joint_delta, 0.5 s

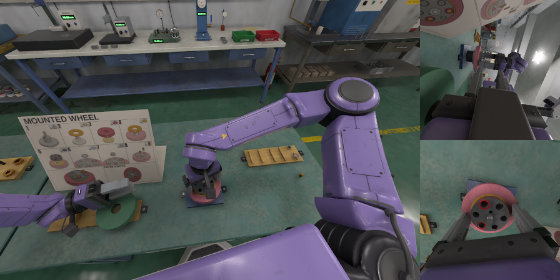R joints 113 32 73 128 77 89 -127, 335 -49 94, 0 0 -100, -22 98 0, 94. L joints 139 34 -16 121 89 -100 -46, 371 195 127, 10 -100 0, 0 0 100, 32. Torso joints 734. Base. Head -14 50. Camera 125 -19 585, 62 -16 -77, -25 -97 0

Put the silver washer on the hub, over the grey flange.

R523520516505522525513500 L501500499501500500499500 B500500500
